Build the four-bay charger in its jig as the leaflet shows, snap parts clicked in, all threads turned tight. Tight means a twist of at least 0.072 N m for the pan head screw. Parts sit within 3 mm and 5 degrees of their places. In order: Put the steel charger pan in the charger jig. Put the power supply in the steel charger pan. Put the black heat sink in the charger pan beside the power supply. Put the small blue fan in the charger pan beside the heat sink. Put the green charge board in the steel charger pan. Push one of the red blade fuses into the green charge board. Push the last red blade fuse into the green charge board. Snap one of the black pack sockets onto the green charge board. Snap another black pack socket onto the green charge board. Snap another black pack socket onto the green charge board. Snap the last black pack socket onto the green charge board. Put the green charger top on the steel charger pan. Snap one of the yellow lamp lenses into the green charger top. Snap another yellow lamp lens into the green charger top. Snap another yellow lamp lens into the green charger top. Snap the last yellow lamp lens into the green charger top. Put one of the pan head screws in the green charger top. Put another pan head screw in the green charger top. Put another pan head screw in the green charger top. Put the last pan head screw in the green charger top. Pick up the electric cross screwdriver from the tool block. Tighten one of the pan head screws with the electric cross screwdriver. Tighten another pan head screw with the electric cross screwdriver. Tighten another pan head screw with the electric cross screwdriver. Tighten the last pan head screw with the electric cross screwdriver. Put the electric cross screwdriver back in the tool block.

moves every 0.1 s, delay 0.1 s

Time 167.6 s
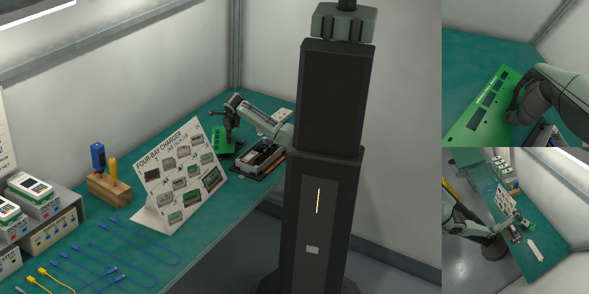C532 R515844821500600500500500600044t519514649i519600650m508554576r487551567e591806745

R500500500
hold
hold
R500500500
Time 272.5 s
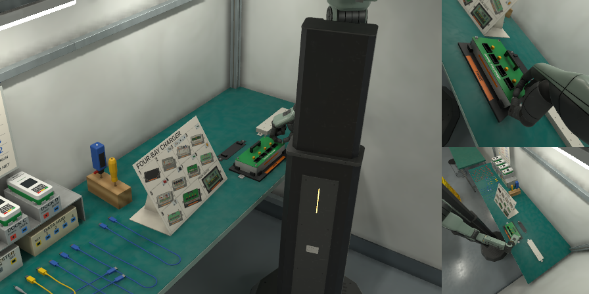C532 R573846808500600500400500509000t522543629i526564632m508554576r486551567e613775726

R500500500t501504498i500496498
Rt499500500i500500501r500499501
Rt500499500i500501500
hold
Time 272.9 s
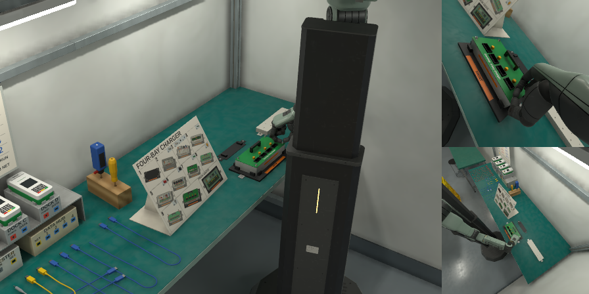C532 R573845808500600500400500509000t522543629i526564632m508554576r486551568e613775726

R500500500t500498500i500502500
R500498500t500497500i500504500m500499503r500499502
R500494500t500495499i499508499m500499507r500499506
R500490500t500494499i498509499m500498509r500497508
R500488500t500497499i498506499m500499508r500498508
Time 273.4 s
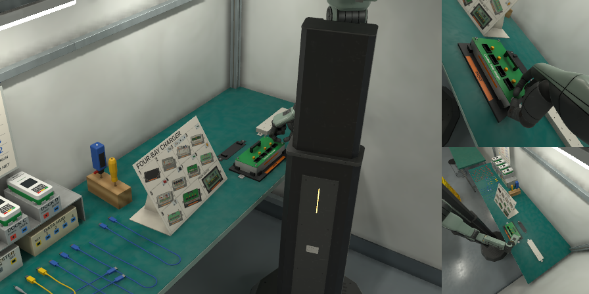C532 R573844808500600500400500509003t522539629i525570631m508552581r487550572e613775725

R500489500m500500506r500499506
R500494500t500502500m500501504
hold
Rr500500501
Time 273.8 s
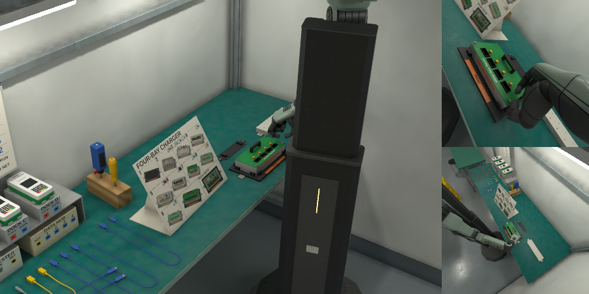C532 R573840808500600500400500509007t522538628i524575631m508552589r487548579e613775725

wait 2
Rt500496505i499504506m499500505
Rt500483516i499520517m498506527
Rt501465520i501537519m497533552
Rt500457514i503540511m500560552
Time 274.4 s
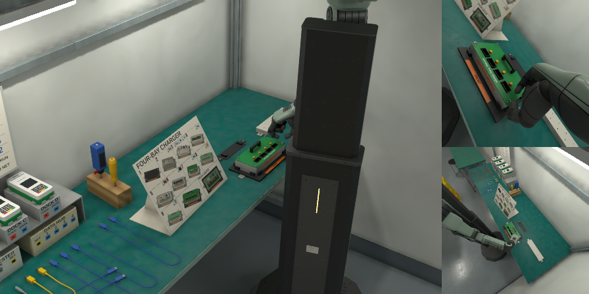C532 R573840808500600500400500509023t522528639i523588644m506553606r487548580e613775725

Rt499470505i503528502m502561533
Rt497483499i506510500m502542510
Rt497492498i505505499m501521501
hold
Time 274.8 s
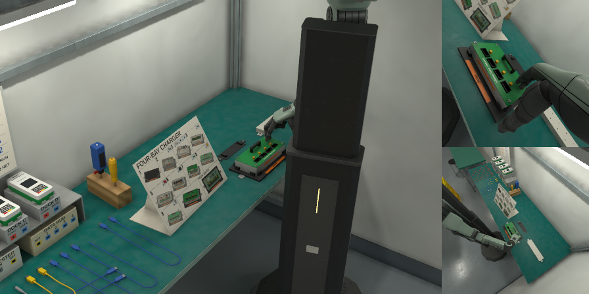C532 R573840808500600500400500509111t521491649i528623650m508619650r487548580e613775725

hold
Rm500501500
hold
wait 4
R494490501t500508502i500494501m500497500
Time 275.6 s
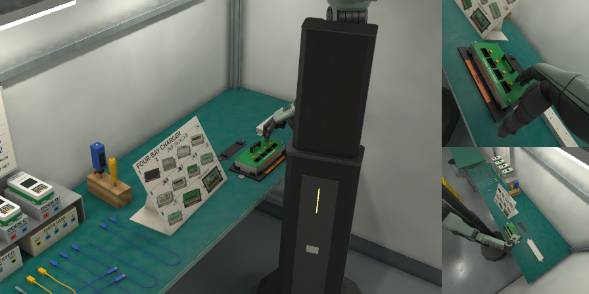C532 R573840808500600500400500509115t519487647i530625649m508626650r487548580e613775725

R485481502500502500500t500511502i500491501m500494500
R469476505500504500500t500514501i500489501m500491500
R454475507500506500500t500512500i501490500m500490500
R445474507500507500500t500509500i501490500m500489500
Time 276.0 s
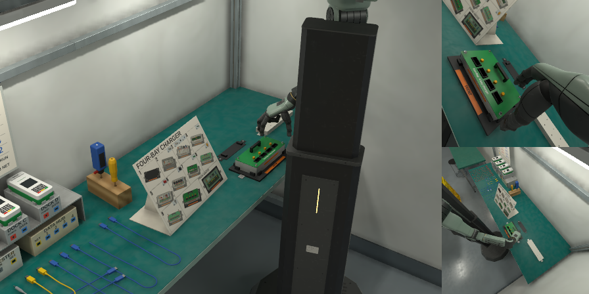C532 R560830809501600500401501514094t519501649i530613650m508616650r487548580e613775727

R441474507500507501500t500509500i500490500m500489500
R440475505500507501500t500509500i500489500m500489500
R440476503500507501500t500511500i500489500m500489500
R439477501500506502500t500510500i500490500m500489500
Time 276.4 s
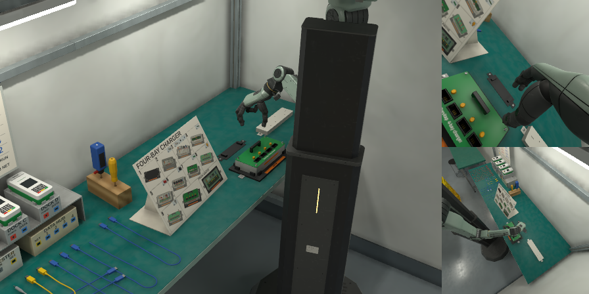C532 R534820811502600500403502525069t519512649i531599650m508603650r487548580e609775737

R439478499500506502500i500496500m500494500
R439479496501506501500t500502500i500497500m500495500
R439480493501506501500t500502500m500496500
R439481490500505501500t500501500i500497500m500498500
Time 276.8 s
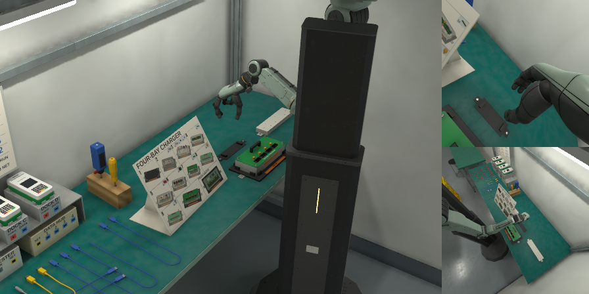C532 R507810809502600500406501533057t519518649i531594650m508595650r487548580e597773746

R439481487500505501500t500500499i500499500m501499500
R440481484500505501500t500501500m501499500
R441482481500505501500
R442483478501505501500m500499500
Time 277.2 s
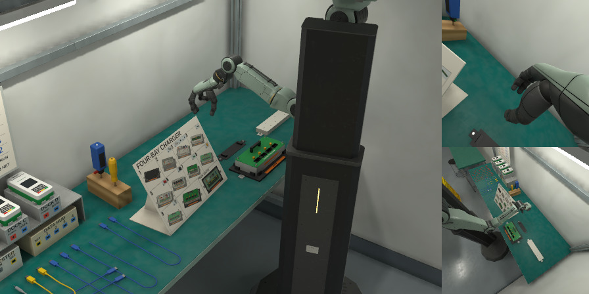C532 R481802802502600500409502541054t519520649i531592650m509593650r487548580e580768751

R443483475501505501500
R444484472500504501500
R446484470500504501500
R449485468501504501500
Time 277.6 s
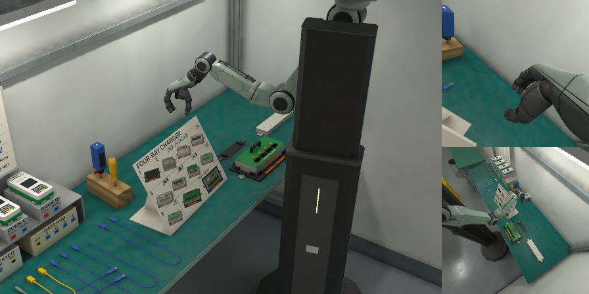C532 R456795790501600500412501547053t520520649i531592650m508593650r487548580e562760751

R453487468501503501500
R464490474500502501500
R476492482500502501500
R489496491
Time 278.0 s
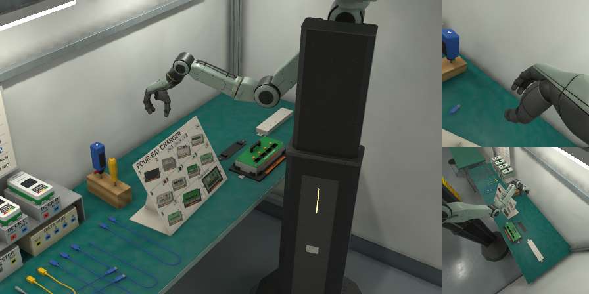C532 R440791778501600500414501551053t520520649i531592650m508593650r487548580e549752747

hold
hold
hold
hold
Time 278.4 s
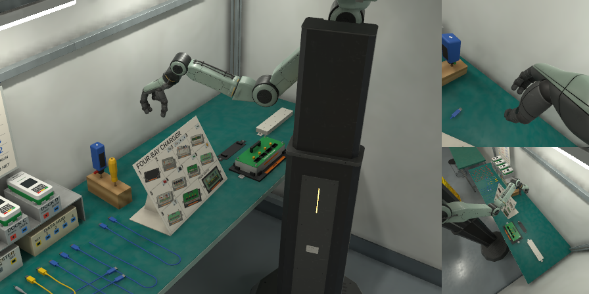C532 R439791777501600500414500551053t520520649i531592650m508593650r487548580e549752747

B496500497
B488500490
B480500484
B472500478
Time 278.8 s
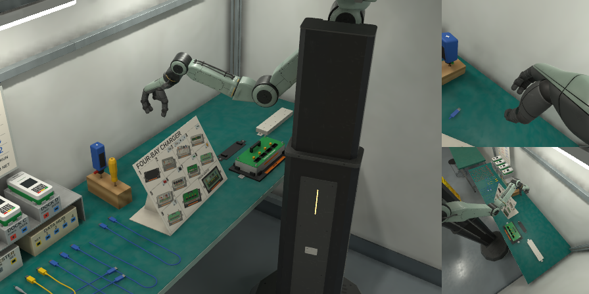C532 R440791779500600500415500553053t520520649i531592650m508593650r487548580e549752744

R500500498 B464501472
B458501466
R500500500 B452501463
B447502458
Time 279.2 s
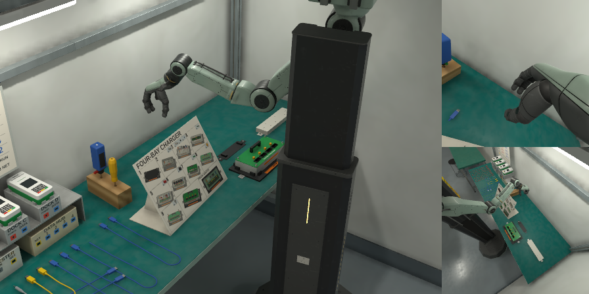C532 R441791778500600500421500561053t520520649i531592650m508593650r487548580e546752733

B444502452
B441503451
B439503450
R500500501 B439503451
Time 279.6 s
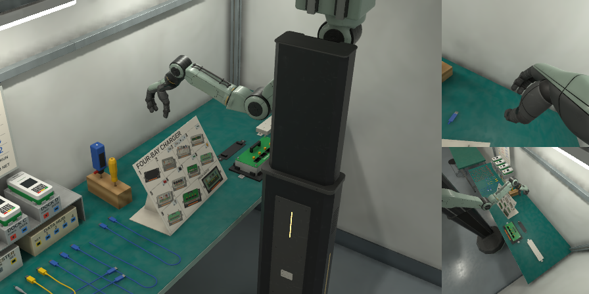C532 R444791778501600500431500573053t520520649i531592650m508593650r487548580e540752717

B440503452
B441503452
B445502455
B449502459
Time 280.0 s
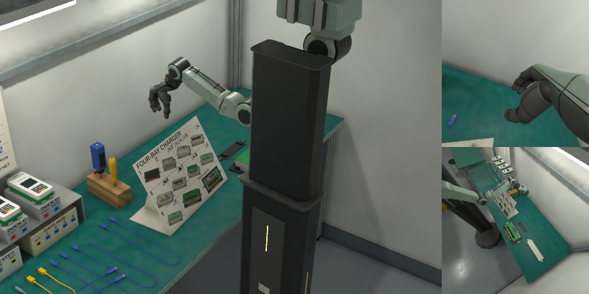C532 R445791777501600500443500582053t520520649i531592650m508593650r487548580e532752703

B454502462
B460501467
R500500501 B467501474
R500500500 B475501478
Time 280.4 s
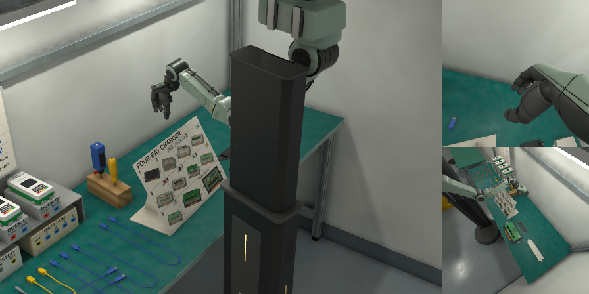C532 R446791776501600500452500588053t520520649i531592650m508593650r487548580e525752694

B483501485
R501500500 B491500493
B497500501
B500500510
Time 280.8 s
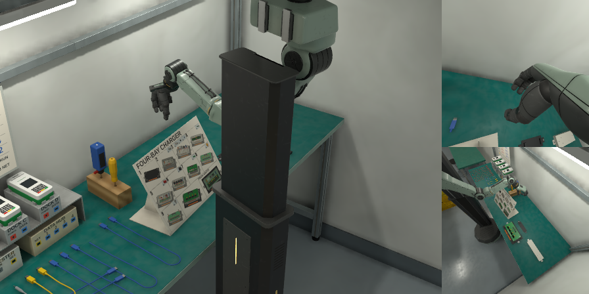C532 R445791775501600500454500589053t520520649i531592650m508593650r487548580e523752691

B501500522
R499500499 B501500535
B500500545
R498500499 B500500552
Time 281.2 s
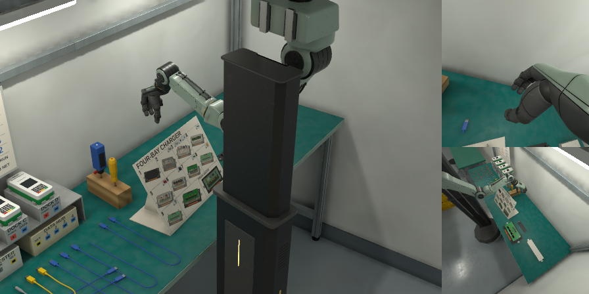C532 R432791764500600500445500584053t519520649i531592650m508593650r487548580e517752688

B500500557
B500500558
B500500556
B500500550
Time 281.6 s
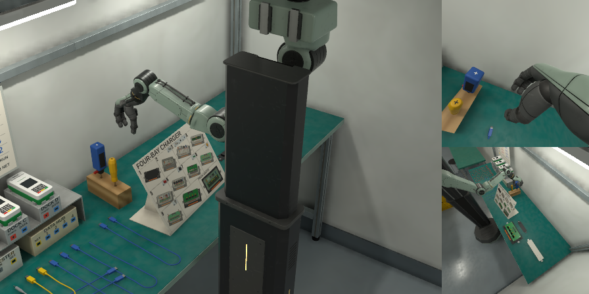C532 R410791741501600500431500573053t519520649i531592650m508593650r487548580e508751681

B500500542
B500501532
B499501520
hold
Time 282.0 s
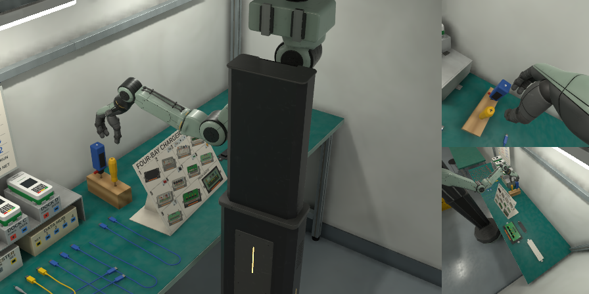C532 R400791725501600500424500565053t519520649i531592650m508593650r487548580e503751676

R502500501
hold
hold
hold
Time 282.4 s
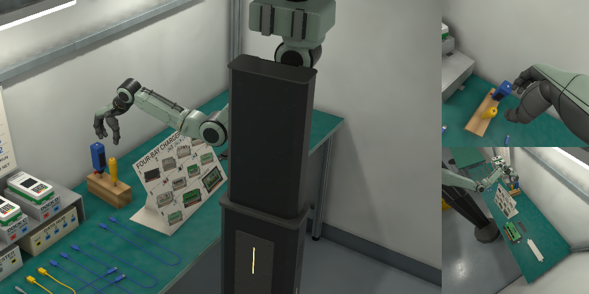C532 R400791725501600500424500565053t519520649i531592650m508593650r487548580e503752675

hold
R498500500 B500500500
R490500504
R480500509
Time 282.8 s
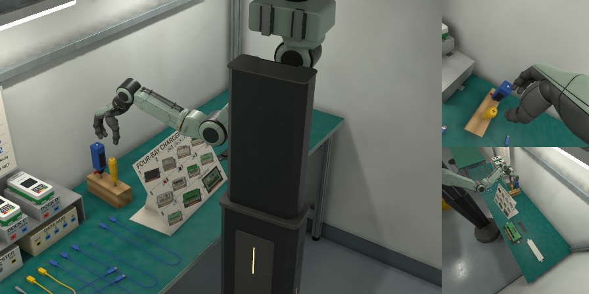C532 R399791726501600500424500565053t519520649i531592650m508593650r487548580e501750676

R474504512
R472509512
R477511510
R488511505
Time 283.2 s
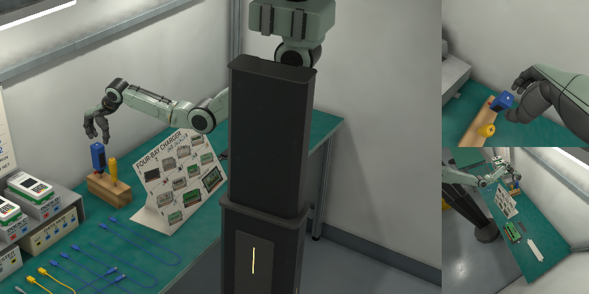C532 R387794731501600500424501565053t519520649i531592650m508593650r487548580e491739680

R497510501
hold
R501501500
hold
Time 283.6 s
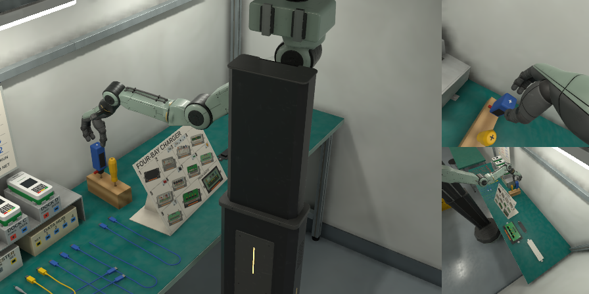C532 R386797731501600500424500565053t519520649i531592650m508593650r487548580e491738681

hold
hold
hold
hold
R500510499
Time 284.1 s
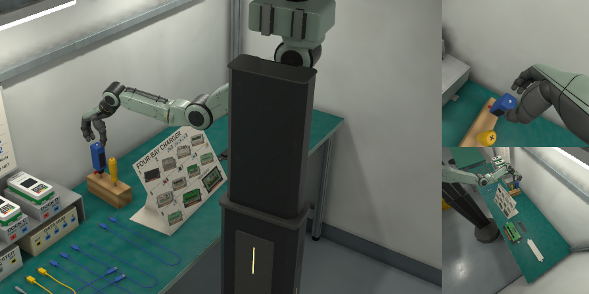C532 R386797731501600500424500565053t519520649i531592650m508593650r487548580e491739681

R500521499
R500530500
R500534500
R500529500
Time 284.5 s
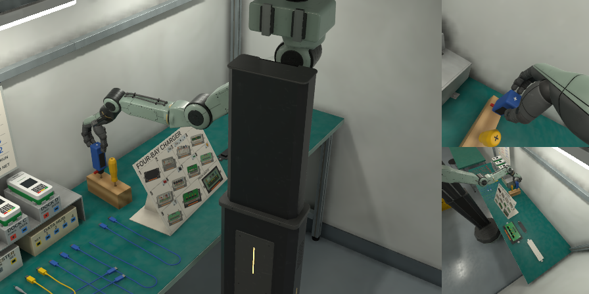C532 R386807731501600500424501565053t519520649i531592650m508593650r487548580e490737681

R500518500
R500508500
hold
hold
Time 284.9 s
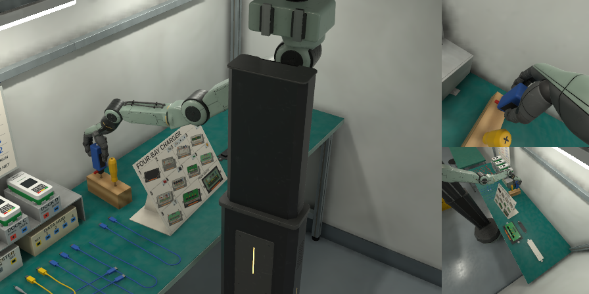C532 R386815731501600500424501565053t519520649i531592650m508593650r487548580e488735682

Rt500502500i500497500m500498500
Rt500505500i500494500m500495500
Rm500495500
Rt500505500i500494500m500495500
